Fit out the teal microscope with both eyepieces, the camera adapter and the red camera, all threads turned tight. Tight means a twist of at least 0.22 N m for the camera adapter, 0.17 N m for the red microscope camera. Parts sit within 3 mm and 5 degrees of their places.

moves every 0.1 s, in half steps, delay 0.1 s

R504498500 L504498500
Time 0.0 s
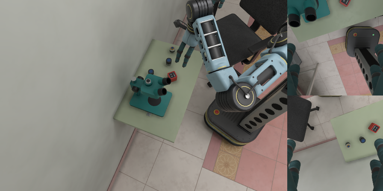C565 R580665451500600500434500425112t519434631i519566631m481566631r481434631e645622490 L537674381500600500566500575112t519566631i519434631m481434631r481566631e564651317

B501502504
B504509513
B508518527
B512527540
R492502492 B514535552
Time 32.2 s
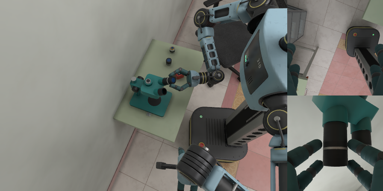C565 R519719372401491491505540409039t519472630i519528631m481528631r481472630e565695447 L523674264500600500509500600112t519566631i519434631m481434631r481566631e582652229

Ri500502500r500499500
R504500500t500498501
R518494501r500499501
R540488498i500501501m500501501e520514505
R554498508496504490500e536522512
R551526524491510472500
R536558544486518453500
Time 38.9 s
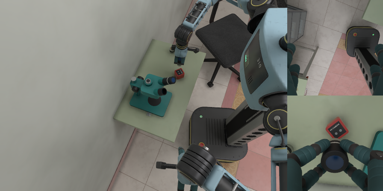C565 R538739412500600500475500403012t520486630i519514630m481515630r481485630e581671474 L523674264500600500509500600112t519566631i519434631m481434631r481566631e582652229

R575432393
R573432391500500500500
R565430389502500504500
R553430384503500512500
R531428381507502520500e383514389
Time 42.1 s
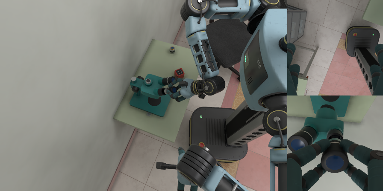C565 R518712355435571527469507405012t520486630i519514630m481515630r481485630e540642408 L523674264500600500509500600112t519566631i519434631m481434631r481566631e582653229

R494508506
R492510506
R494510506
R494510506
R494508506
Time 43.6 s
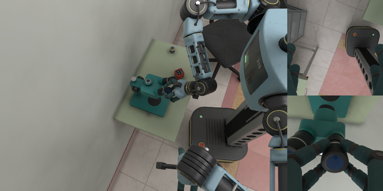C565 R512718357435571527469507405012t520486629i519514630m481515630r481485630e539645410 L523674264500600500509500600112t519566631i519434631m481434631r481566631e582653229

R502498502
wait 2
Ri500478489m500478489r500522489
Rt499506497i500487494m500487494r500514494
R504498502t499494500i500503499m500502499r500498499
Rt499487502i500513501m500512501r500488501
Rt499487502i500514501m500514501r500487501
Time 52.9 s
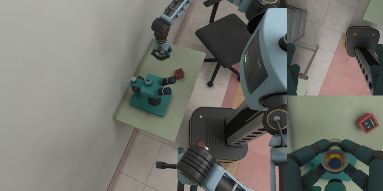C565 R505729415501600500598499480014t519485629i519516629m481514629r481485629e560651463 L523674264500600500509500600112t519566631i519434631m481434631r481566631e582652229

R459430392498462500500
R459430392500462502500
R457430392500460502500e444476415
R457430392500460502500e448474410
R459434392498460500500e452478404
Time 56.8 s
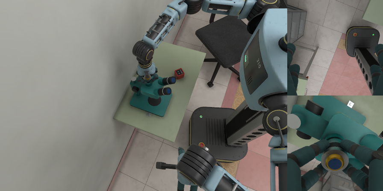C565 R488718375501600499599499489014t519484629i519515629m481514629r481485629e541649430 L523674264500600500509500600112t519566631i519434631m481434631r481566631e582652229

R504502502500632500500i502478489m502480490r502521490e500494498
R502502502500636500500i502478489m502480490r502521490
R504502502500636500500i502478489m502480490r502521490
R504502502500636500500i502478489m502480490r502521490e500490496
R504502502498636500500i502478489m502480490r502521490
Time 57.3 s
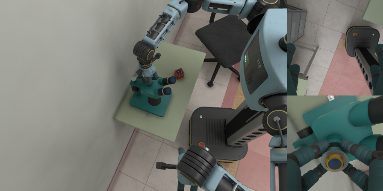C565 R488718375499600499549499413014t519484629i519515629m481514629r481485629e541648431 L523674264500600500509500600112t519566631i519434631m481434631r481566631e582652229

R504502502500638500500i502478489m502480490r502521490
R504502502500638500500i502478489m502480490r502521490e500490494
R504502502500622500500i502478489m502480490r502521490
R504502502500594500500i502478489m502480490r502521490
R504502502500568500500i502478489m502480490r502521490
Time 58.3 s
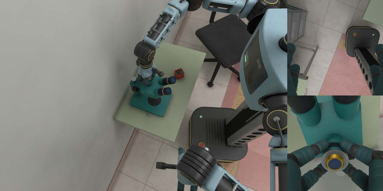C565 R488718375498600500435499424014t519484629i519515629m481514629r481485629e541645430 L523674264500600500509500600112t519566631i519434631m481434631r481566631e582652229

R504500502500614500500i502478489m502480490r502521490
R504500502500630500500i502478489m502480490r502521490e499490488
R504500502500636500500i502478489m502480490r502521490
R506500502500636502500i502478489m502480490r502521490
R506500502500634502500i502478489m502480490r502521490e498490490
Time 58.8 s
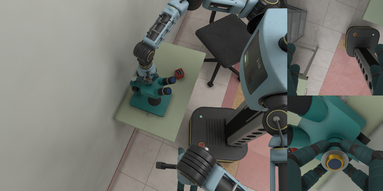C565 R488718376499600502400499505014t519485629i519515629m481514629r481486629e541643428 L523674264500600500509500600112t519566631i519434631m481434631r481566631e582652229

R506500502500634502500i502478489m502480490r502521490
R504500502500634500500i502478489m502480490r502521490
R504500502500636500500i502478489m502480490r502521490e499492486
R504500502500636500500i502478489m502480490r502521490
R504500502500636502500i502478489m502480490r502521490
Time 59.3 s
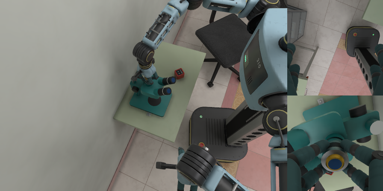C565 R488718376501600502439499579014t519484629i519515629m481514629r481486629e541641426 L523674264500600500509500600112t519566631i519434631m481434631r481566631e582652229

R504498502500636502500i502478489m502480490r502521490e499488488
R504498502500634500500i502478489m502480490r502521490
R504498502500624500500i502478489m502480490r502521490
R504498502500604500500i502478489m502480490r502521490
R504498502500574500500i502478489m502480490r502521490e500490490
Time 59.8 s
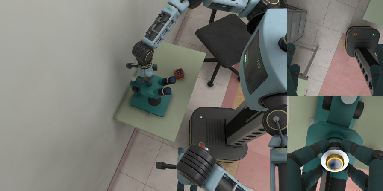C565 R489718376502600501525499597014t519484629i519515629m481514629r481486629e541639425 L523674264500600500509500600112t519566631i519434631m481434631r481566631e582652229

R504498502500542500500i502478489m502480490r502521490
Ri502478489m503480490r503521490
Ri502478489m503480490r503521490
Ri502478489m503480490r503521490
Ri503478489m503480490r503521490
R504500502t499509497i502483492m502484493r502516493
Rt500503499i501494498m501495498r501506498
R504500502500496500500t500499500i500501500m500501500r500499500
R504500502500492500500t500497500i500503500m500503500r500497500
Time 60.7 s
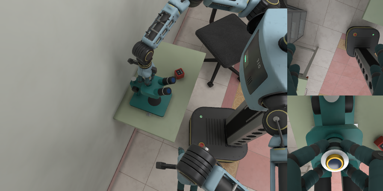C565 R489718376502600500542499591017t519483629i519516629m481515629r481484630e541638425 L523674264500600500509500600112t519566631i519434631m481434631r481566631e582652229

R504500502500484500500i500503500m500503500r500497500
R504500500500466500500
R502500500500444500500t499499500
R502498502500414500500
R502498502500390500500
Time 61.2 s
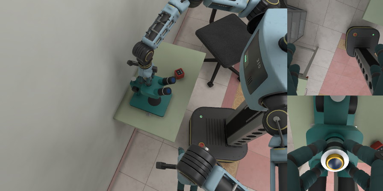C565 R489718375502600501521499598023t519481629i519520630m481518629r481481630e541639425 L523674264500600500509500600112t519566631i519434631m481434631r481566631e582652229

R504498502500374500500e498512504
R504500502500368500500i500499500
R504498502500368500500
R502500502500368500500e500510504
R502500502500368500500
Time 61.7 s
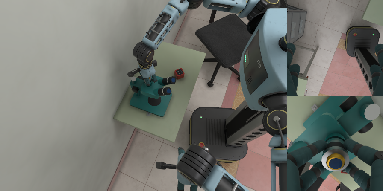C565 R489718376500600502431499572024t518480629i519520630m481518629r481481630e541641427 L523674264500600500509500600112t519566631i519434631m481434631r481566631e582652229

R502500502500366500500i500498499
R504498502500366500500e500512508
R504498500500366500500
R504498500500366500500e500510506
R504500500500368498500
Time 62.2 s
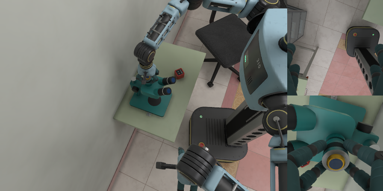C565 R489718376498600502400498494023t518480629i519520629m481518629r481481630e541644429 L523674264500600500509500600112t519566631i519434631m481434631r481566631e582652229

R502498502500368498500e500510504
R504500502500368498500i500498500
R504498500500366500500
R504500502500366500500i500499500e500510504
R504498502500366500500
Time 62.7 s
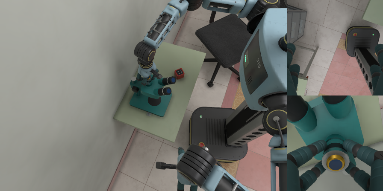C565 R489718376498600500454499411022t518480629i519518629m481518630r481481630e541646430 L523674264500600500509500600112t519566631i519434631m481434631r481566631e582652229

R504498502500366500500
R504498502500366500500e498510500
R504500502500368500500m500499500
R502500502500368500500m500498499
R502500502500370500500r500502499e498510496
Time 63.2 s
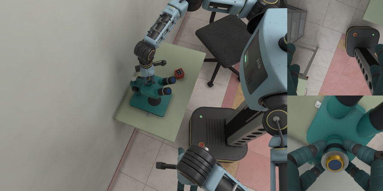C565 R489718375499600498546499411022t518480629i519518629m481518630r481480630e541648431 L523674264500600500509500600112t519566631i519434631m481434631r481566631e583652229

R502498502500386500500
R504498502500410500500
R504498502500444500500
R504500502500472500500t501501500
hold
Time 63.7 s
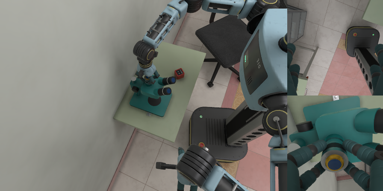C565 R489718376500600498588499452022t518481629i519518629m481517629r481481629e541649431 L523674264500600500509500600112t519566631i519434631m481434631r481566631e582652229

hold
Rm500500501r500502500
hold
Rt499501502i500499502m500505503r500497502
R502498502500502500500m500505502r500496502
R502498502500504500500t500502501
R502498502500508500500t500502499i500498499m500496499r500504499
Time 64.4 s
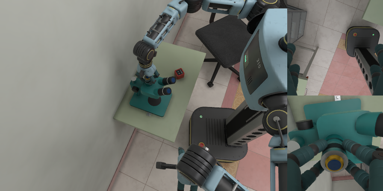C565 R489718376500600498588499452020t519482631i519518631m481521631r481478631e541649431 L523674264500600500509500600112t519566631i519434631m481434631r481566631e582652229

R502498502500520500500t500508497i500488495m500484495r500515495
R502498502500540500500t500511495i500483492m500479492r500520492
R504498502500568500500t500508497i500487495m500487495r500513495e500494498
R504496502500596502500t500509496i500486494m500485494r500514494
R504496502500618502500t500510496i500485493m500484493r500515494e500488498
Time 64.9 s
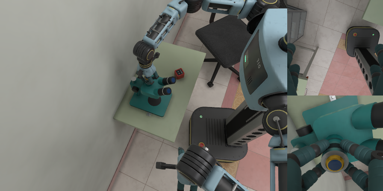C565 R489718376500600499561499421014t519485630i519515629m481516630r481483630e541648431 L523674264500600500509500600112t519566631i519434631m481434631r481566631e582652229

R504496502500630502500t500511495i500482492m500481492r500518492
R504496502500634500500t500513495i500480491m500479491r500521491e500488494
R502496502500634500500t499514494i500477489m500476488r500524489
R504496502500634500500
R504496502500636500500r500523489e498492490
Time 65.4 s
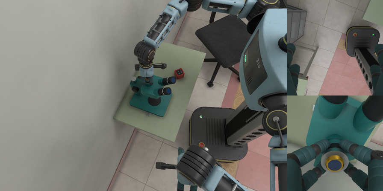C565 R488718375499600500481499402012t519485629i519514629m481515630r481484630e541646430 L523674264500600500509500600112t519566631i519434631m481434631r481566631e582652229

R504496502500636502500
R504496504500636502500e498488490
R504496504500634502500
R504496504500634500500e499486486
R504496504500634500500
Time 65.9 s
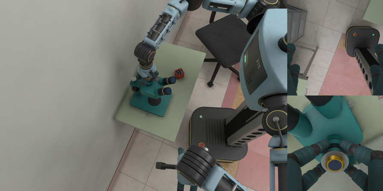C565 R488718375498600501408499460012t519486629i519514629m481515630r481484630e541644429 L523674263500600500509500600112t519566631i519434631m481434631r481566631e582652229

R504496504500634500500
R504496504500634502500
R506496502500634502500e499490488
R506496502500636502500
R506496502500636500500
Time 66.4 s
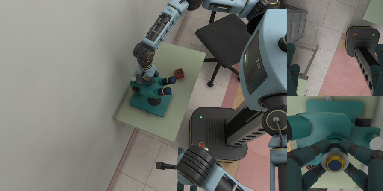C565 R488719375500600502420499560012t519486629i519514629m481515630r481484629e541642427 L523674264500600500509500600112t519566631i519434631m481434631r481566631e582652229

R506496502500636500500e501490488
R506496502500634500500
R506496502500634500500e501486488
R506496502500634500500
R506496502500624502500
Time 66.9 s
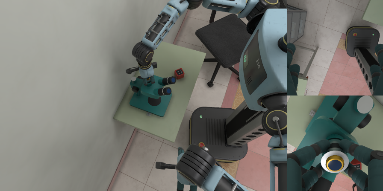C565 R488719376502600501493499600012t519485629i519514629m481515630r481484630e541640426 L523674264500600500509500600112t519566631i519434631m481434631r481566631e583652229

R506496502500604502500
R506496502500574500500e500492492
hold
hold
R504496500500504500500
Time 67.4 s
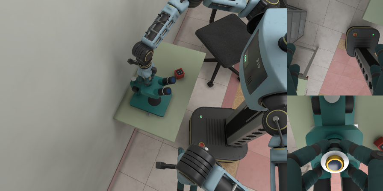C565 R488719376502600500543499590012t519485629i519514629m481515630r481484630e541638425 L523674264500600500509500600112t519566631i519434631m481434631r481566631e583652229

hold
hold
Rt500510496i500483492m500482491r500518492
R504496500500496500500t500503499i500494498m500494498r500506498
R506496500500492500500t500499500i500501500m500501500r500499500
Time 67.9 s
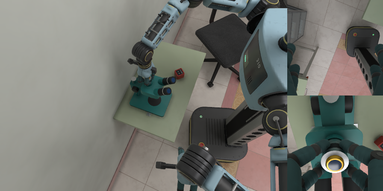C565 R488719376502600500543499590013t519485629i519514630m481515630r481484630e541638425 L523674264500600500509500600112t519566631i519434631m481434631r481566631e582652229

R504496500500484500500t500497500i500503500m500503500r500497500
R504496502500466500500t500496500i500503500m500504500r500496500
R504498502500442500500
R504498502500414500500r500499500
R504500502500390500500i500500499e498512502
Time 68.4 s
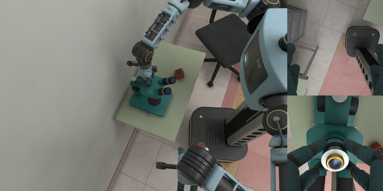C565 R489718375502600501508499600022t519481629i519519630m481520630r481479630e541639425 L523674264500600500509500600112t519566631i519434631m481434631r481566631e582652229

R504500502500376500500
R502500502500368500500
R504498500498366500500e500510506
R504500502500366500500
R504498502500368500500i500499500
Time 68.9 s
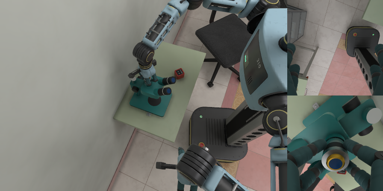C565 R489718375500600502431499572023t519481629i519520629m481520630r481480630e541641427 L523674264500600500509500600112t519566631i519434631m481434631r481566631e582652229

R502498502500368500500e500512506
R502498502500368500500i500498500
R502500502500366500500
R504500502500366500500e498510504
R504500502500366498500
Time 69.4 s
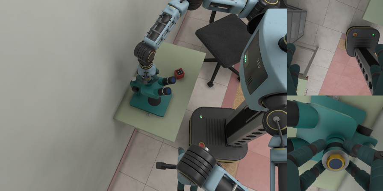C565 R489718375498600501403499476022t519481629i519519630m481520630r481480630e541644429 L523674264500600500509500600112t519566631i519434631m481434631r481566631e582652229

R502498502500368498500
R502498502500368500500e498510502
R502498502500368500500
R504500502500366500500
R504500502500366500500e502510506
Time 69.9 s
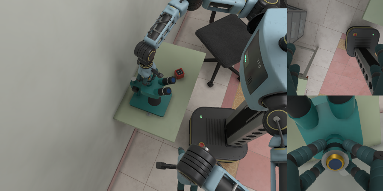C565 R489718375498600500462499407022t519481629i519518630m481520630r481480630e541646430 L523674264500600500509500600112t519566631i519434631m481434631r481566631e582652229

R504500502500366500500i500500499
R502500502500368500500i500501500
R502498502500368500500t499499500i500503500m500501500r500499500e498510498
R502498502500368500500t499498501i500503501m500502500
R502498502500370500500
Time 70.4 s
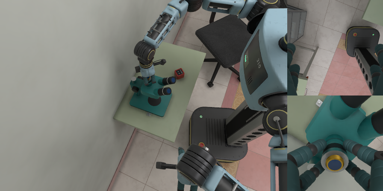C565 R489718375499600498553499415025t519479630i519520630m481521630r481479630e541648431 L523674264500600500509500600112t519566631i519434631m481434631r481566631e582652229

R502498502500386500500t500498501i500502501m500502501r500498501
R502498502500410500500t500498501i500502501e498502494
R504500502500444500500i500502501r500498501 Le498500500
R504500502500472500500m500501500
Rt500499500
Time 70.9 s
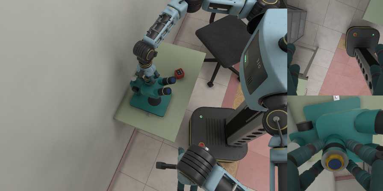C565 R489718376500600498587499451029t518477631i519522631m481523631r481477631e541648431 L523674264500600500509500600112t519566631i519434631m481434631r481566631e582652229

Ri500501500
R502498502
hold
Rt500505500i500495500m500496500r500505500
Ri500495500
R502498502500504500500t500505500m500496500r500505500
R502498502500508500500t500505500i500495500m500496500r500505500
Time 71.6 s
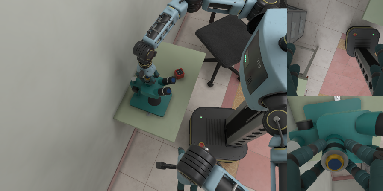C565 R488718376501600498587499451021t518481631i519519631m481520631r481481631e541648431 L523674264500600500509500600112t519566631i519434631m481434631r481566631e582652229

R502498502500522500500m500496500r500501500
R502500502500540500500t500503499i500495498m500495499r500506498
R504500502500568502500t500510495i500485493m500485494r500516493
R504500502500596502500t500512495i500482492m500482493r500519492
R504498502500618502500m500483493e500496500
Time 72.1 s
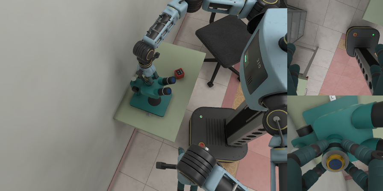C565 R488718376500600498567499425014t519485630i519515630m481516630r481484630e541648431 L523674264500600500509500600112t519566631i519434631m481434631r481566631e582652229

R502498500500630500500t500512495i500481491m500480491r500520491
R502498502500634500500t500514494i500478490m500478489r500523489e498486490
R502498502500634500500t500516493i500476488m500475488r500525487
R502496502500634500500t499515493
R502496502500634500500m500476488r500525487
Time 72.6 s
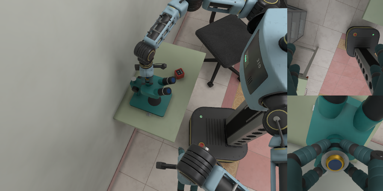C565 R488719375499600500470499404011t520487629i519514630m481515630r481485630e541646430 L523674264500600500509500600112t519566631i519434631m481434631r481566631e582652229

R502496502500634502500e498490490
R502496502500634502500
R502496502500634502500
R502496502498636500500e498492490
R504496502498636500500
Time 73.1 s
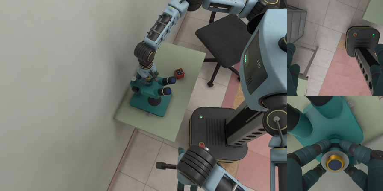C565 R488719375499600501408499460011t519487629i519514630m481515630r481485630e541645429 L523674264500600500509500600112t519566631i519434631m481434631r481566631e582652229

R504496502500636502500e499488488
R504496502500634502500
R504496502500634502500e497490486
R504496502500634500500
R504496502500634500500e499490486
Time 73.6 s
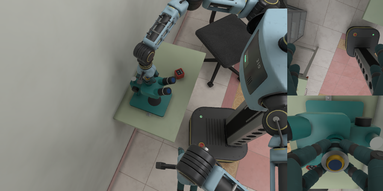C565 R488719375500600502415499552011t519487629i519514630m481515630r481485630e541642427 L523674264500600500509500600112t519566631i519434631m481434631r481566631e582652229

R504496502500634500500
R504496502500634502500e501484488
R504496502500634502500
R504496502500634502500
R504496502500624500500
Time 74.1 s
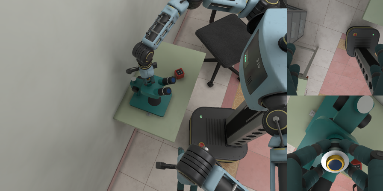C565 R488719376501600501494499600011t519487629i519514630m481515630r481485630e541640425 L523674264500600500509500600112t519566631i519434631m481434631r481566631e582652229

R504496502500604500500e500490490
R504496502500574500500
R504496502500542500500
hold
hold
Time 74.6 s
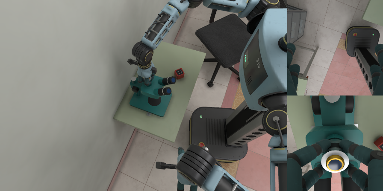C565 R488719376502600500544499590011t519487629i519514630m481515630r481485630e541638425 L523674264500600500509500600112t519566631i519434631m481434631r481566631e582652229

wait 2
R504496502500498502500t499512495i500479490m500479490r500522489
R504496502500496502500t499503499i500490496m500490496r500511496
R504496502500492500500t499493501i500504500m500503500r500497500
R504496502500486500500t499490502i500509501m500508501r500492501
R504498500500466500500t499490502i500510502m500509502r500492501
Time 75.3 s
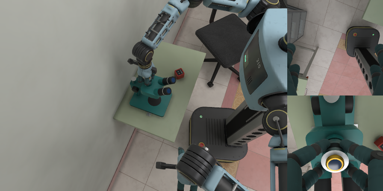C565 R488718376502600500541499591017t519483630i519516630m481517630r481482630e541638425 L523674264500600500509500600112t519566631i519434631m481434631r481566631e582652229

R502498502500442500500t499493501i500509501m500507501r500492501
R502500502500414500500t500498500i500504500m500503500r500497500
R502500502500390500500t500501500i500501500e498512502
R504500502500376500500i500499500m500499500r500501500
R504498502500370500500t500501500
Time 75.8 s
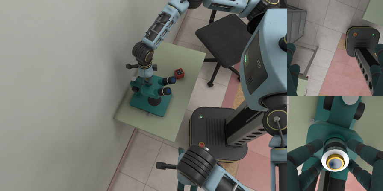C565 R488718376501600501490499600033t518476631i519525631m481524631r481476631e541640426 L523674264500600500509500600112t519566631i519434631m481434631r481566631e582652229

R504498502500368500500e498512504
R502500502500366500500
R502500502500366500500
R502500502500368500500e500512506
R502498502500368500500
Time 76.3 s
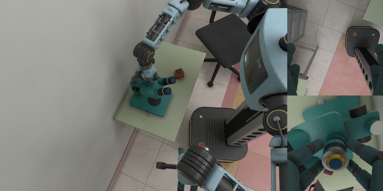C565 R488718376500600502414499550031t518476631i519524631m481524631r481476631e541643428 L523674264500600500509500600112t519566631i519434631m481434631r481566631e582652229

R502498502500368500500e502506506
R504498502500366498500
R504498502500366498500
R504500502500368500500e500510506
R502500502500368500500
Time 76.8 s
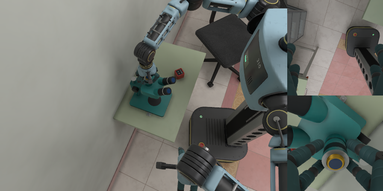C565 R488718376498600501413499451031t518476631i519524631m481523631r481476631e541645429 L523674264500600500509500600112t519566631i519434631m481434631r481566631e582652229

R502500502500368500500
R502500502500366500500e500512504
R502498502500366500500
R504498502500368500500
R504498502500368500500e498510500
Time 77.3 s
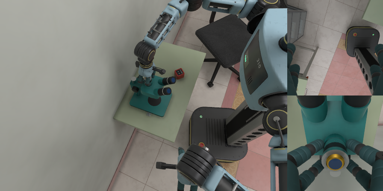C565 R488718376498600499489499401031t518476631i519524631m481523631r481476631e541647431 L523674264500600500509500600112t519566631i519434631m481434631r481566631e582652229

R502500502500368500500
R502500502500366500500
R502500502500370500500e498510496
R502498502500386500500
R502498502500410500500
